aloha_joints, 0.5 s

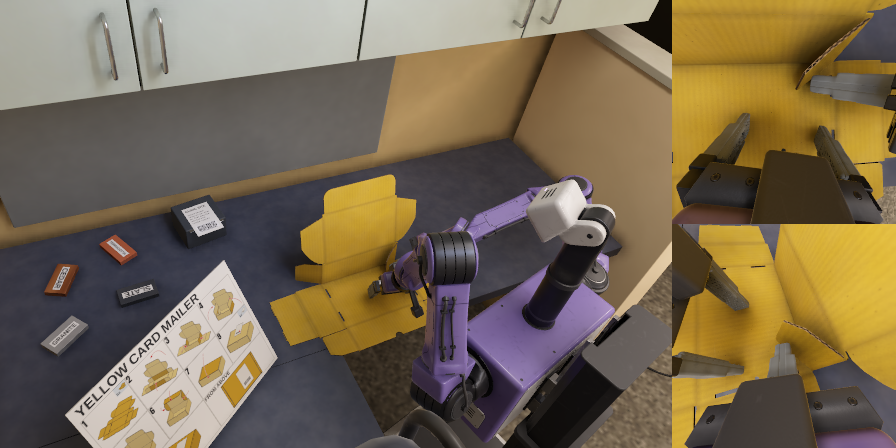R joints 102 55 69 132 -110 -38 27, 452 -28 27, 42 63 -66, 91 -34 26, 0. L joints 162 -4 34 132 -57 -13 69, 405 36 19, 39 -18 -91, -42 -91 0, 93. Torso joints 537. Base. Camera -154 823 1188, 51 -50 -71, -62 -78 11
[2.834, -0.078, 0.598, 2.309, -0.991, -0.225, 1.198, 0.99, 1.782, 0.956, 1.196, 2.298, -1.925, -0.663, 0.469, 0.00, 0.537, 0.000, 0.000, 0.000]

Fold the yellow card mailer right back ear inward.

[2.821, -0.106, 0.584, 2.298, -1.004, -0.196, 1.201, 1.00, 1.871, 1.195, 1.089, 2.335, -1.517, -0.618, 0.030, 0.00, 0.536, 0.000, 0.000, 0.000]
